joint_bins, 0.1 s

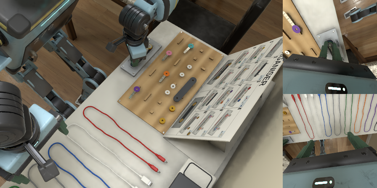R joints 146 65 -82 110 -68 114 -130, 425 -345 272, 0 1 -100, 0 -100 -1, 110. L joints 118 32 -93 129 84 -87 -32, 363 92 28, -1 -1 -100, -78 63 0, 15. Torso joints 345. Base. Camera 660 -363 813, -23 40 -89, 84 53 2

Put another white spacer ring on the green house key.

128 128 128 128 128 128 128 255 128 128 128 128 128 128 128 70 128 128 128 128
